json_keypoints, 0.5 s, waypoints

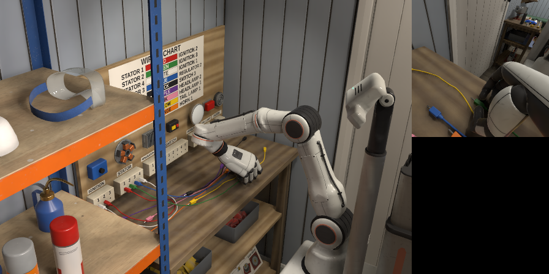R 498 -189 6, 12 -41 -90, -96 -27 0, 6, tips 24 47 155, 25 86 157, 9 62 106, -14 57 93, -30 55 85. Base. Camera -291 1284 1011, 50 -74 -45, -83 -56 1
{"arm": {"points": [484.0, -140.4, 115.1, 510.5, -185.9, 6.5, 485.5, -193.0, 6.5], "thumb": [24.4, 46.6, 154.6], "index": [25.2, 86.2, 157.0], "middle": [9.0, 61.6, 105.5], "ring": [-14.3, 57.4, 93.5], "little": [-30.0, 55.4, 84.6]}, "base": [0.0, 0.0, 0.000]}

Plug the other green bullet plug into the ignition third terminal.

{"arm": {"points": [483.8, -140.6, 108.9, 510.3, -186.4, 0.4, 485.4, -193.4, 0.4], "thumb": [24.6, 47.3, 155.0], "index": [24.8, 85.6, 157.2], "middle": [8.9, 61.5, 105.8], "ring": [-14.4, 57.4, 93.5], "little": [-30.1, 55.4, 84.7]}}
